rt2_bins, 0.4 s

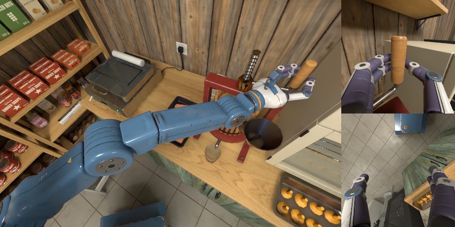R 546 -225 342, 0 0 -100, 0 100 0, 126, tips 0 -75 146, 12 74 147, -12 74 147. L 924 377 470, 98 18 8, 18 -98 0, 21, tips 0 19 145, 12 -19 146, -12 -18 147. Camera 533 135 821, 1 55 -84, 97 -21 -13

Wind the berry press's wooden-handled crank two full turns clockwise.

0 128 128 128 128 128 128 0 128 128 128 128 128 128 128 128 128 128 128 126 128 128 128 233 128 126 128 128 130 128 128 131 127
